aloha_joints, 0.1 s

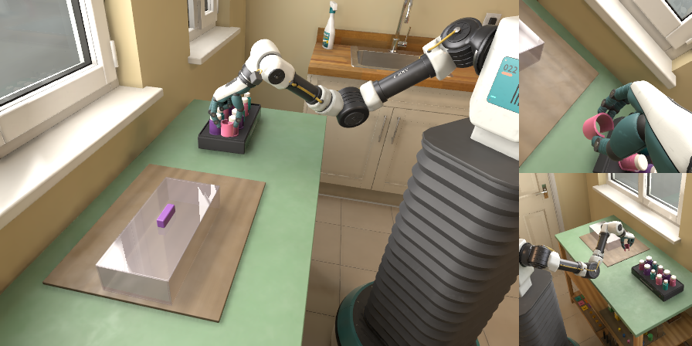R joints 38 30 85 11 -89 24, 563 -482 163, -1 0 -100, 84 -54 0, 31, tips 15 22 124, 24 68 125, 6 68 125, -10 43 56, -22 42 51. Torso joints 378. Base. Camera 962 380 616, -43 -71 -55, -87 49 5
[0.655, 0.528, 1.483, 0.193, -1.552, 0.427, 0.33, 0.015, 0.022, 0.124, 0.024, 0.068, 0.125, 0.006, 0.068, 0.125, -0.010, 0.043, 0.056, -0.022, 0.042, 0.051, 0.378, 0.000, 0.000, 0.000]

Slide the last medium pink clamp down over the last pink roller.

[0.626, 0.646, 1.455, 0.260, -1.530, 0.504, 0.17, 0.017, 0.034, 0.122, 0.024, 0.063, 0.124, 0.006, 0.063, 0.124, -0.010, 0.043, 0.056, -0.021, 0.041, 0.051, 0.378, 0.000, 0.000, 0.000]
